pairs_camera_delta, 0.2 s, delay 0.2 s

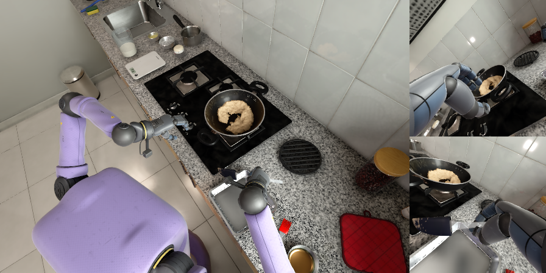R 158 152 791, -12 35 93, 68 -65 34, 0, tips 17 39 103, 26 40 105, 7 40 105. L -92 -17 826, 47 27 84, -67 73 14, 41, tips 16 -12 105, 26 -69 106, 7 -69 106. Camera 891, -12 -54 -83

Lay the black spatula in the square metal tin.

R: position x=+7 y=+70 z=+35 rotation rx=-1.1 ry=-8.8 rz=-12.4 thumb thumb_x=+2 thumb_y=+10 thumb_z=-4 index index_x=+0 index_y=-9 index_z=-5 middle middle_x=+0 middle_y=-5 middle_z=-2 | L: position x=+23 y=+26 z=+19 rotation rx=+9.4 ry=+9.5 rz=-6.0 grip=+1 thumb thumb_x=+0 thumb_y=+1 thumb_z=+0 index index_x=+0 index_y=+0 index_z=+0 middle middle_x=+0 middle_y=+0 middle_z=+0
